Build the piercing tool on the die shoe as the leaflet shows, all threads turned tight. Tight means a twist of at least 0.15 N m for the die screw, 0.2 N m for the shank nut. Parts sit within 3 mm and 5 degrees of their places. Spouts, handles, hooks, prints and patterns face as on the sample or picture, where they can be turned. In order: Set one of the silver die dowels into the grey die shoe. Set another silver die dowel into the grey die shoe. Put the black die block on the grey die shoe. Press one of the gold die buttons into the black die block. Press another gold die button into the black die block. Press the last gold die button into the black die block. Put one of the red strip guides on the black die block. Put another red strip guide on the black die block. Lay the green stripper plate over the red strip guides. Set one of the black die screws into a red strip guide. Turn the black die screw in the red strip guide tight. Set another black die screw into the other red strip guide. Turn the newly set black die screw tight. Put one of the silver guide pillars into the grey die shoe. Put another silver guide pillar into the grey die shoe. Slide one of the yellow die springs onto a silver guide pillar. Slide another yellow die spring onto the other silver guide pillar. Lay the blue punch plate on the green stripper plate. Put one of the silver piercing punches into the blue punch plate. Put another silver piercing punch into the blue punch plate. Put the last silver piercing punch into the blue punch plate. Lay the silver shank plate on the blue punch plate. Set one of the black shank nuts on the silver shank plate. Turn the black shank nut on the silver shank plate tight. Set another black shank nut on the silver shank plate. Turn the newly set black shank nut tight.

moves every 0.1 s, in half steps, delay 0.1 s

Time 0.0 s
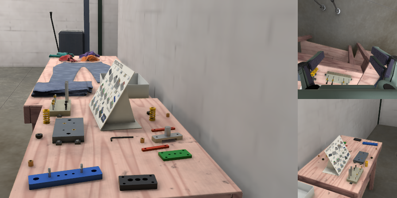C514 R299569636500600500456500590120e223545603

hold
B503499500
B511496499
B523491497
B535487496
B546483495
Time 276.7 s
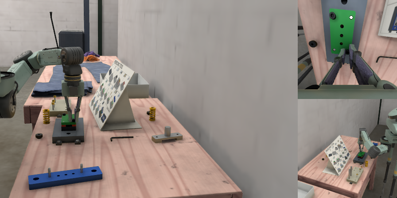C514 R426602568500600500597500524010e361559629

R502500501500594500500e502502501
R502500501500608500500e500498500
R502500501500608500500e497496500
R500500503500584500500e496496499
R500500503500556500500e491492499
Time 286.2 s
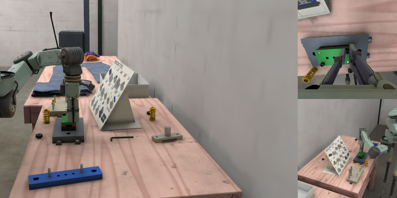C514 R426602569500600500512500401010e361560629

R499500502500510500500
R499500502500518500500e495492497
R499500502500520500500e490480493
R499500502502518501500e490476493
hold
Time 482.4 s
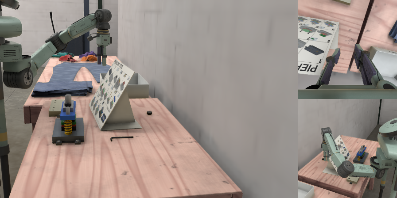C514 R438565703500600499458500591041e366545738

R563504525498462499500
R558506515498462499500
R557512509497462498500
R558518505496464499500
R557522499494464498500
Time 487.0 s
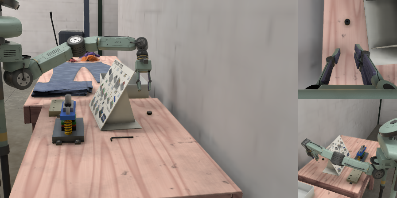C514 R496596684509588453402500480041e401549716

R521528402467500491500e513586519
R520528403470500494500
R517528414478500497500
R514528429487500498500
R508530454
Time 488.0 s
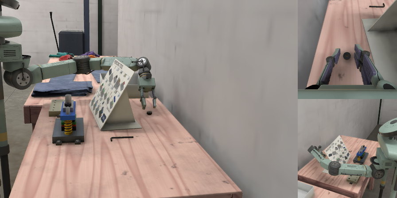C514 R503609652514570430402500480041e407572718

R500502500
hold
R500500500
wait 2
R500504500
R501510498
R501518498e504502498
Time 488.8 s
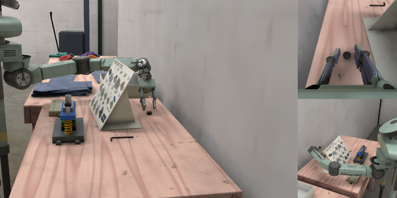C514 R503610652514570430402500480041e407573718

R501522498
R500520500
R502514501
hold
R500502500
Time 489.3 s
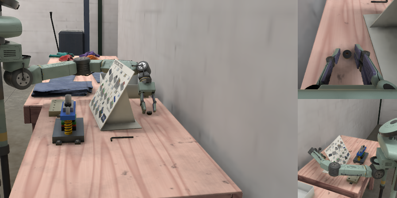C514 R503615652514570430402500480041e407574718

hold
R500500500500500500481
hold
hold
hold
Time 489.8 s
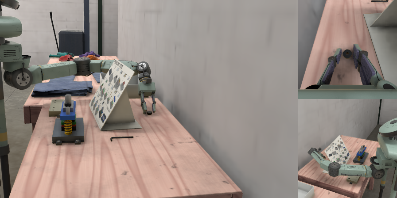C514 R503615652514570430402500480033e407575718

hold
hold
R500500500500500500493
R500500500500500500504
R499500502
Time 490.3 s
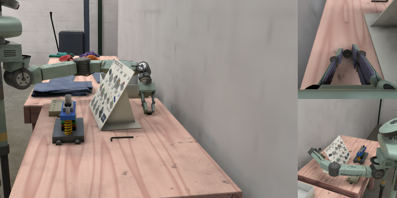C514 R503615652514570430402500480026e407575718

R498498506
R498496513
R496494519
R496496519
R497498510
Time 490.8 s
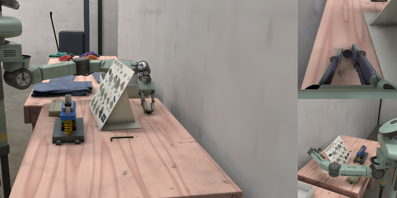C514 R503615654514570430402500480026e406575719

hold
hold
R494498518
R492494539
R489496556
R489498561e482496519
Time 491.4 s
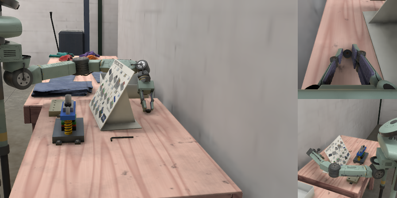C514 R502614659514570430402500480026e405575721

R486500564
R486498568
R486500568
R486500571
R486500568e485498514
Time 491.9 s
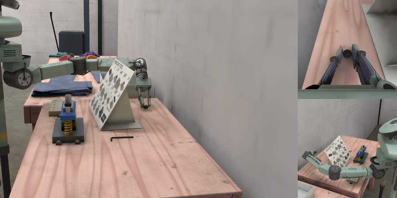C514 R498614676514570430402500480026e399575726

R486500568
R486500564
R488502562
R491502555
R491504547
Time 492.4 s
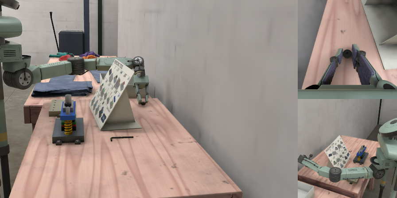C514 R495614693514570430402500480026e396576730

R492506539
R494506530
R496506519
R497504510500500500515
R498502506
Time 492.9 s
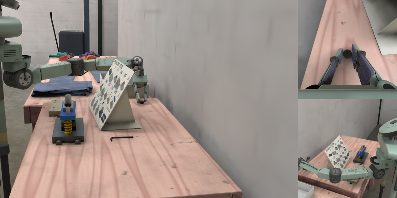C514 R493615702514570430402500480026e395577730

R500500503
hold
hold
hold
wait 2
R500490500e498486499
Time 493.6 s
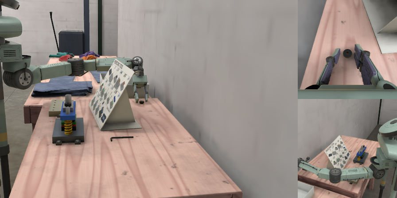C514 R493615703514570429402500480041e395578730

R500478500
R500460500501502498500
R500452500504504498500
R500456500509508494500
R501470498514512490500
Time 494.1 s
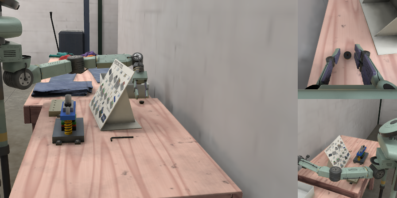C514 R493610703514570430402500481041e396573729

R500488497519518487500
R500496497522522486500
R500500500523524485500
R500502500522524486500
R501502498524526487500
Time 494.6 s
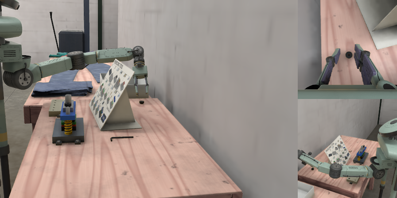C514 R493604703512580441401513499041e397568728

R501500496524526487500e507476490
R501500496524526487500
R500500500523528489500
R500502500523528492500
R501502498523528492500
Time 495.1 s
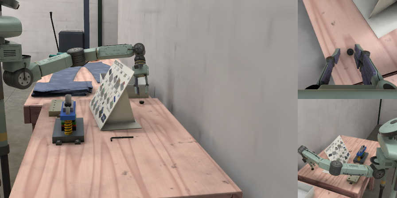C514 R493605702509589455405522523041e398563725

R500500497523530492500
R500500497522530493500e506478485
R500500497521528495500
R500500497522528496500
R500500497521530498500
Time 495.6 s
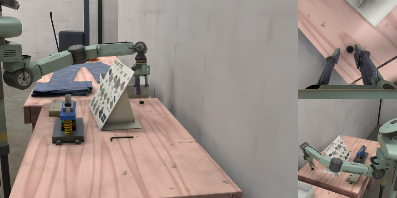C514 R493605702505596473418520553041e400558722

R500500497521530498500
R501500498520530500500
R501500498522530501500
R500504500520530502500
R500508500518526503500e509490484
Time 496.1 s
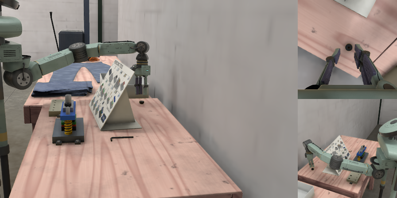C514 R493605701502600490436509576041e403555717

R500520500512518501500e505494493
R500530500507512500500
R499528502
R500520500
R500510500
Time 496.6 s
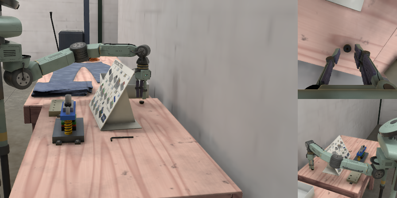C514 R493610701500600500448500585041e404555716

R500506500
hold
R500502500
hold
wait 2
R501508498
